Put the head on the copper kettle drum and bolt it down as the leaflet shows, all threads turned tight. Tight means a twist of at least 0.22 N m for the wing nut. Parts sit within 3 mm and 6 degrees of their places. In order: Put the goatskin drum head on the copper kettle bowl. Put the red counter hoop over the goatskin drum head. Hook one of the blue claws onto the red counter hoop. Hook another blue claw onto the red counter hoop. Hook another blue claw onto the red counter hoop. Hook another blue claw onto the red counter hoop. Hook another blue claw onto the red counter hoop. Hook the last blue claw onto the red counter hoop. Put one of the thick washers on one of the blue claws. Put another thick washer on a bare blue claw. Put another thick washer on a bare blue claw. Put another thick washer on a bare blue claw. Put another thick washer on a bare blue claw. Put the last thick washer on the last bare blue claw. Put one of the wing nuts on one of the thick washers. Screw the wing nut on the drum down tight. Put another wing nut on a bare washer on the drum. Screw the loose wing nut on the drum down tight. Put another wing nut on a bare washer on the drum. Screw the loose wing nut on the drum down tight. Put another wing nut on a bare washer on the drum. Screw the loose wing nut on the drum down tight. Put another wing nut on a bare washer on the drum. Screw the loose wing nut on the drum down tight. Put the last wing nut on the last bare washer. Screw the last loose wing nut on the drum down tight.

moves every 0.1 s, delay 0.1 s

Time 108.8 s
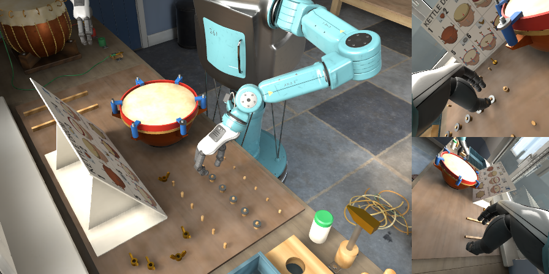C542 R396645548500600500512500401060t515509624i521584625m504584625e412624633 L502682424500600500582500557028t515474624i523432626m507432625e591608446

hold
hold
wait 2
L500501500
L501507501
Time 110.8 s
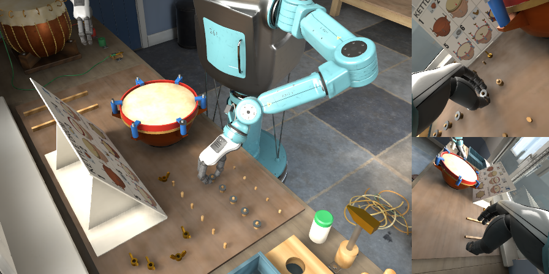C542 R396645548500600500512500401060t515509624i521584625m504584625e412624633 L503690424500600500582501558017t515470624i524439626m506438626e590613445

L500495500t500496499
L500486500t500494499i500503499m500503499
L497474501m500503499
L493466502
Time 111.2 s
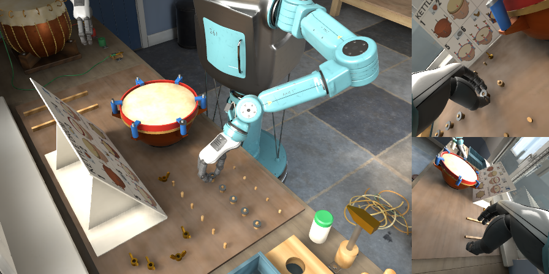C542 R396645548500600500512500401060t515509624i521584625m504584625e412624633 L503688424499600500582501557015t516470624i524440625m506440625e590612446

L484460505500503500500e495484499
L473458508500508500500e483479496
L464460511500513499500
L457464513500517499500
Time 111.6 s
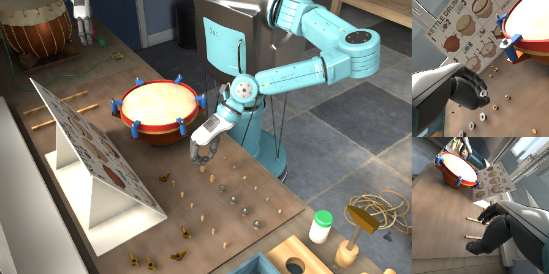C542 R396645548500600500512500401060t515509624i521584625m504584625e412624633 L496672427499600500585501553015t515469624i524440625m507440625e588605445

L453469515500519500500
L451472515500520501500
L450475516500521501500
L450477516500521500500
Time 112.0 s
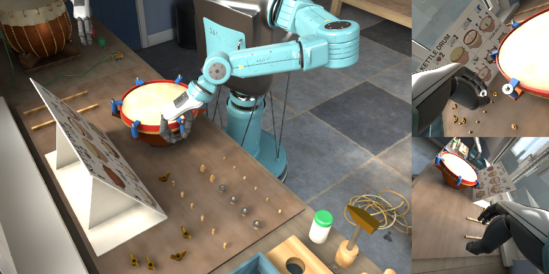C542 R396645548500600500512500401060t515509624i521584625m504584625e412624633 L477658433500600500596500529015t515469624i524440625m507440625e572599443

L452480516500519500500e454494503
L456483515500516501500
L462491514500512501500
L470502512500509500500
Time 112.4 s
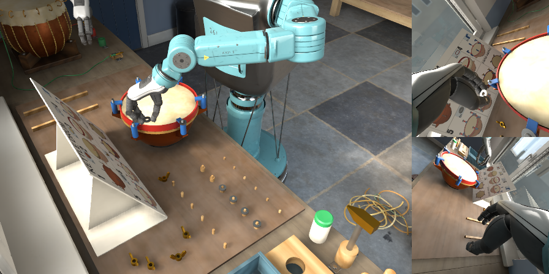C542 R396645548500600500512500401060t515509624i521584625m504584625e413624633 L457649440500600500600500502015t515469624i524440625m507440625e553597445

L479511508500506500500
L490515503
L498513500499502501500
hold
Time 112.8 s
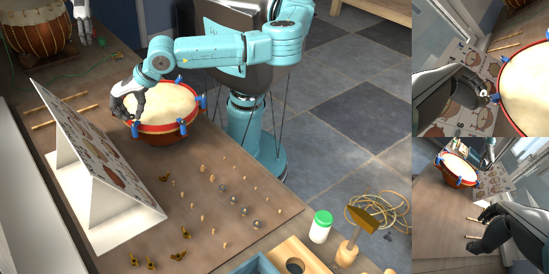C542 R396645548500600500512500401060t515509624i521584625m504584625e413624633 L448652444500600500600500492015t515469624i524440625m507440625e543600447

L500501500500500500500
L500500500
hold
hold
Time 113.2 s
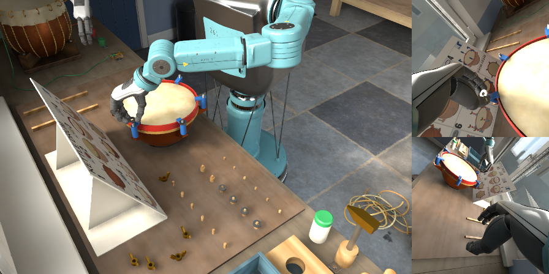C542 R396645548500600500512500401060t515509624i521584625m504584625e413624633 L448654444500600500600500491015t515469624i524440625m507440625e543601446

L501502501498500500500t501495499m500504499
L502504501496500500500
L501504501
L500503500
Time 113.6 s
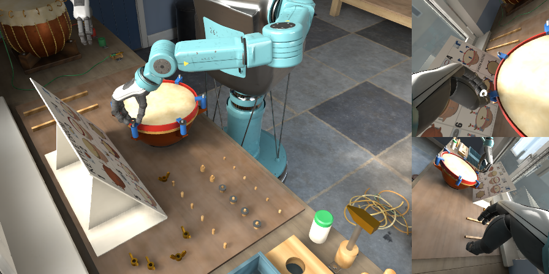C542 R396645548500600500512500401060t515509624i521584625m504584625e413624633 L449655444500600496600500491015t516470624i524440625m507440626e544601446

L500504500
L500505500
L500506500
L500506500
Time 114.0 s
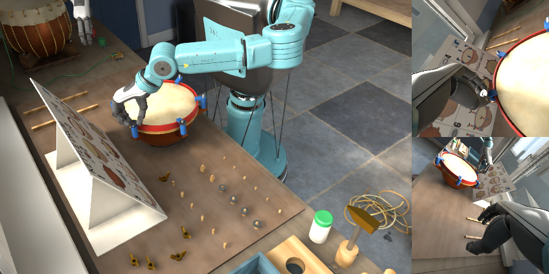C542 R396645548500600500512500401060t515509624i521584625m504584625e413624633 L448657444499600497600500491015t516470624i524440625m507440626e544601446

L500505500e500499500
L500504500e500499500
Le500500500
hold
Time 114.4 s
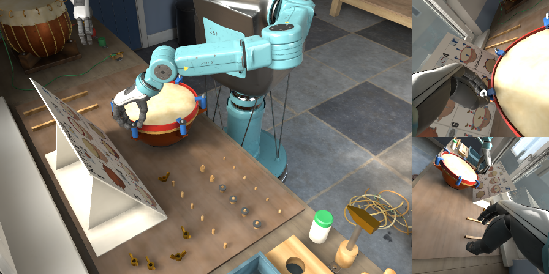C542 R396645548500600500512500401060t515509624i521584625m504584625e412624633 L448659444500600496600500491015t516470624i524440625m507440626e544602446

hold
hold
Lt500496499i500501500m499502499
Lt500499500m500501500
Lt500501500i500499500m500499500
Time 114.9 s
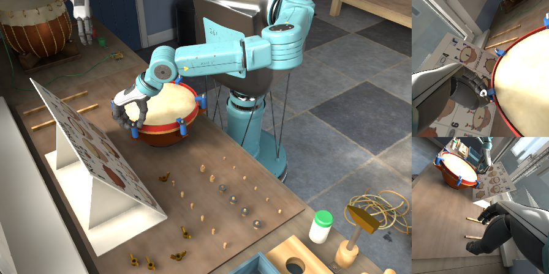C542 R396645548500600500512500401060t515509624i521584625m504584625e412624633 L448659444499600496600500491015t516470624i524440625m507440626e544602446

Lt500502500i500499500
Lt500502500i500498500m500498500
Lt500502500i500497500m500497500
Lt500505500i500493500m500493500
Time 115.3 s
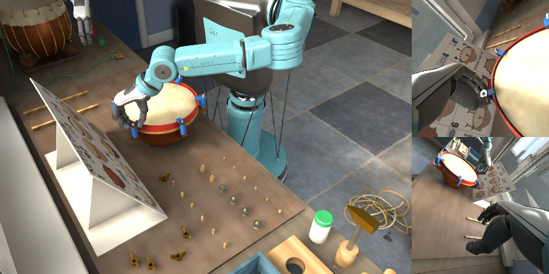C542 R396645548500600500512500401060t515509624i521584625m504584625e412624633 L448659444499600496600500491018t516472625i524439625m507439626e544602446

Lt500503500
hold
hold
L500498500
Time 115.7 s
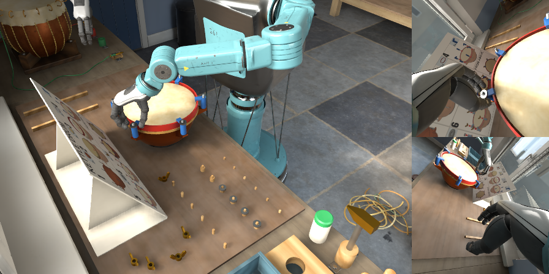C542 R396645548500600500512500401060t515509624i521584625m504584625e412624633 L448659444499600496600500491028t516475625i524432625m507432626e544602446

L500489500
L501478500
L507466497500497500500t499500500
L515462493500494500500e516477501
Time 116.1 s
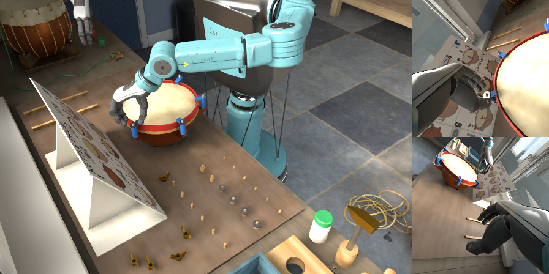C542 R396645548500600500512500401060t515509624i521584625m504584625e412624633 L449654444499600497600500491028t516475625i524432625m507432626e544600446

L532476485500490500500
L548498478501487500500
L555516474501484501500
L554525475501483500500
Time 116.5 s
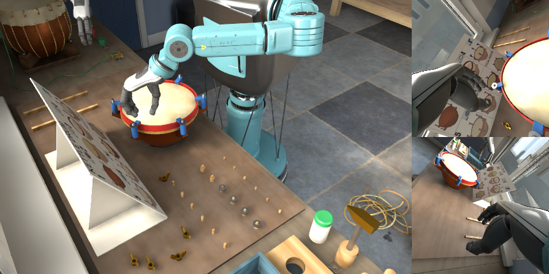C542 R396645548500600500512500401060t515509624i521584625m504584625e413624633 L461645438499600497600501505029t515475625i524432625m507432626e557594445

L552529477501483500500e548509501
L551532477501482500500
L551532476501482500500
L550534477501483500500
